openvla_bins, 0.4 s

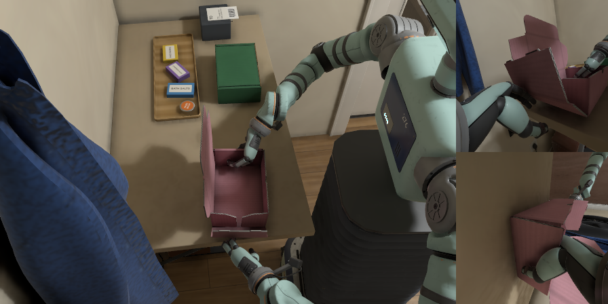R 12 22 1217, -72 35 59, -2 85 -53, 4, tips 12 30 104, 17 47 104, 4 47 104. L 35 237 1047, 0 -13 99, 87 49 6, 40, tips 13 -13 105, 17 -65 106, 3 -66 105. Base. Camera 1881, -1 -59 -80

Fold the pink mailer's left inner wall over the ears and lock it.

128 128 128 128 128 128 0 128 128 128 128 128 128 128 128 128 124 116 127 116 114 202 128 128 128 128 128 128 128 128 128 128 128 128 128
